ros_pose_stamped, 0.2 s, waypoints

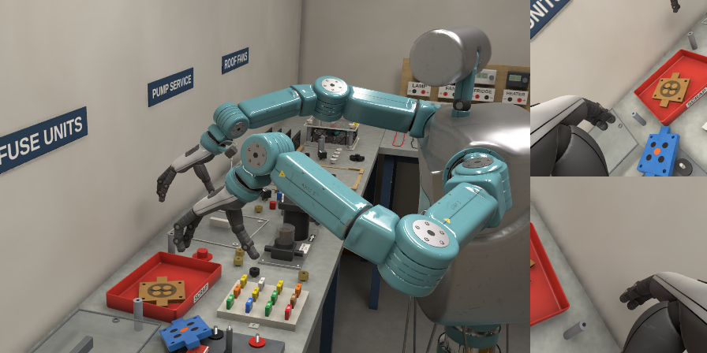R 710 -46 157, 0 -4 -100, 98 19 0, 96, tips 15 -15 121, 21 109 122, 4 110 124. L 549 361 220, -6 -2 -100, -97 23 5, 96, tips 15 22 118, 21 -114 120, 4 -114 121. Base. Camera 352 1348 699, 11 -94 -32, -99 -13 4
right_pose: {position: {x: 0.7099, y: -0.0465, z: 0.1575}, orientation: {x: 0.638, y: 0.770, z: -0.014, w: 0.014}}
right_gripper: {position: 0.0960}
right_thumb: {thumb_x: 0.0153, thumb_y: -0.0149, thumb_z: 0.1213}
right_index: {index_x: 0.0211, index_y: 0.1087, index_z: 0.1224}
right_middle: {middle_x: 0.0042, middle_y: 0.1097, middle_z: 0.1237}
left_pose: {position: {x: 0.5495, y: 0.3607, z: 0.2197}, orientation: {x: 0.621, y: -0.783, z: -0.010, w: 0.028}}
left_gripper: {position: 0.0960}
left_thumb: {thumb_x: 0.0151, thumb_y: 0.0221, thumb_z: 0.1177}
left_index: {index_x: 0.0212, index_y: -0.1139, index_z: 0.1200}
left_middle: {middle_x: 0.0042, middle_y: -0.1145, middle_z: 0.1205}
base: {forward: 0.0000, left: 0.0000, turn_left: 0.000}

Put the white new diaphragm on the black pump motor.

right_pose: {position: {x: 0.7100, y: -0.0465, z: 0.1574}, orientation: {x: 0.637, y: 0.770, z: -0.014, w: 0.014}}
right_index: {index_x: 0.0211, index_y: 0.1093, index_z: 0.1221}
right_middle: {middle_x: 0.0042, middle_y: 0.1100, middle_z: 0.1237}
left_pose: {position: {x: 0.5652, y: 0.3472, z: 0.1857}, orientation: {x: 0.517, y: -0.853, z: -0.027, w: 0.060}}
left_thumb: {thumb_x: 0.0151, thumb_y: 0.0192, thumb_z: 0.1196}
left_index: {index_x: 0.0212, index_y: -0.1111, index_z: 0.1218}
left_middle: {middle_x: 0.0042, middle_y: -0.1117, middle_z: 0.1228}
base: {forward: 0.0000, left: 0.0001, turn_left: 0.000}
